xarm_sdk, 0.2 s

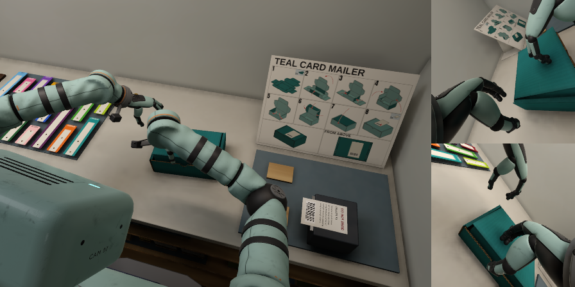R 485 59 949, -15 -3 -99, 97 20 -16, 47, tips 12 10 105, 18 70 105, 4 70 105. L 584 176 963, 2 -2 -100, -72 69 -3, 48, tips 13 -9 105, 18 -70 106, 4 -69 105. Base. Camera 52 -203 1617, 59 18 -79, 26 -96 -2
right.set_servo_cartesian([485.3, 58.9, 949.3, -171.0, -0.2, 101.9])
right.set_gripper_position(501)
right.move_thumb(12.3, 9.6, 104.5)
right.move_index(17.8, 69.8, 105.2)
right.move_middle(3.7, 69.6, 105.0)
left.set_servo_cartesian([584.2, 176.5, 963.4, -178.3, 0.1, -133.7])
left.set_gripper_position(508)
left.move_thumb(13.1, -9.0, 104.7)
left.move_index(17.8, -70.1, 105.6)
left.move_middle(3.5, -69.4, 105.1)
base.move(0.0, 0.0, 0.0)

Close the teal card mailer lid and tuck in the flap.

right.set_servo_cartesian([481.3, 53.9, 937.2, -170.0, 0.0, 101.8])
right.set_gripper_position(498)
right.move_thumb(12.4, 8.9, 104.5)
right.move_index(17.8, 69.3, 105.3)
right.move_middle(3.6, 68.5, 105.0)
left.set_servo_cartesian([578.4, 180.3, 967.7, -179.8, 0.1, -132.3])
left.set_gripper_position(503)
left.move_thumb(13.7, -9.2, 104.7)
left.move_index(17.8, -69.9, 105.6)
left.move_middle(3.5, -69.8, 105.1)
base.move(-0.1, 0.0, 0.0)
